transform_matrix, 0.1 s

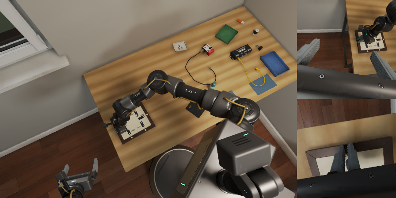R 562 18 28, 13 27 -95, 90 -43 0, 8. L 509 243 377, 50 -50 -71, -70 -71 0, 110. Base. Camera 260 101 1188, 20 -30 -93, -84 -55 -1
right matrix: 0.408 0.903 0.132 0.562 0.862 -0.429 0.271 0.018 0.302 0.003 -0.953 0.028; gripper: 0.008
left matrix: 0.500 -0.705 0.503 0.509 -0.499 -0.709 -0.498 0.243 0.708 -0.002 -0.706 0.377; gripper: 0.110
base: 0.000 0.000 0.000

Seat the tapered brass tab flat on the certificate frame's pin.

right matrix: 0.408 0.904 0.129 0.562 0.863 -0.428 0.268 0.017 0.298 0.002 -0.955 0.027; gripper: 0.023
left matrix: 0.500 -0.705 0.503 0.509 -0.499 -0.709 -0.498 0.242 0.708 -0.002 -0.706 0.377
